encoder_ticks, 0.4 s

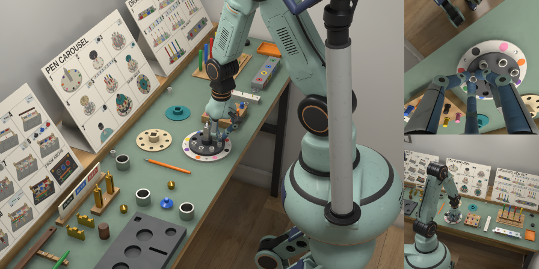R joints 24 19 136 13 17 -55, 281 -137 35, 1 0 -100, 95 32 0, 10, tips 0 -11 146, 13 7 146, -11 6 146. Torso joints 248. Base. Camera -34 1311 1187, 20 -77 -61, -97 -25 0
2320,2265,3597,2198,2237,1424,10,0,-11,146,13,7,146,-11,6,146,248,0,0,2048

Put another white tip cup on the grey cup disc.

2320,2265,3597,2198,2237,1424,19,0,-17,146,18,10,147,-16,9,147,248,0,0,2048
